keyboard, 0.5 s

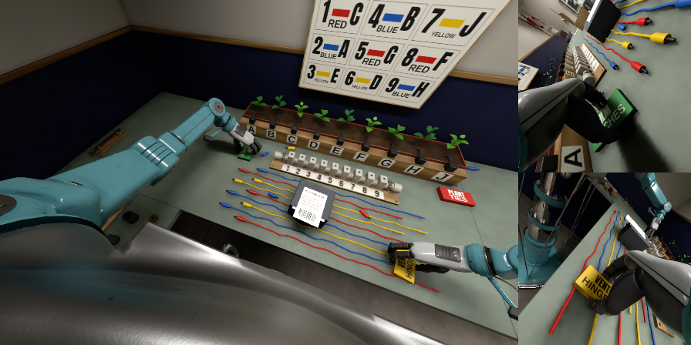R 420 554 81, 0 100 0, -88 0 48, 45, tips 16 16 124, 21 76 125, 4 75 125. L -50 553 519, 9 97 24, -94 0 35, 53, tips 15 -13 124, 21 -81 125, 4 -81 125. Base. Head 20 54. Camera 569, 0 81 58, 100 0 0

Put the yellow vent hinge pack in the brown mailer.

R> r30 x15 L> r30 x14
